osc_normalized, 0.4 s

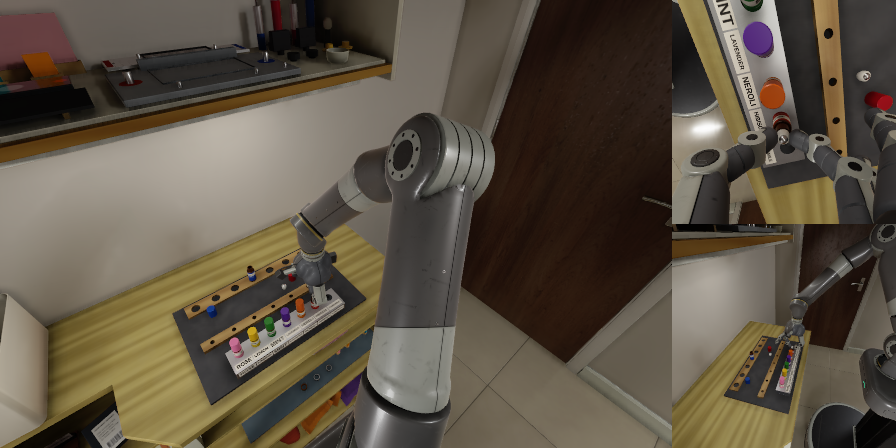R 514 -149 100, 6 0 -100, 98 -19 6, 11, tips 0 -19 175, 30 95 176, 0 15 178, -30 95 176. Base. Camera 11 109 841, 64 -42 -64, -56 -83 0

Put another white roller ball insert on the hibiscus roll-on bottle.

[0.003, 0.001, 0.042, 0.006, 0.021, 0.000, 0.71, 0.000, -0.050, 0.006, 0.000, 0.026, -0.013, 0.000, 0.059, 0.008, 0.000, 0.029, -0.013, 0.000, 0.000, 0.000]
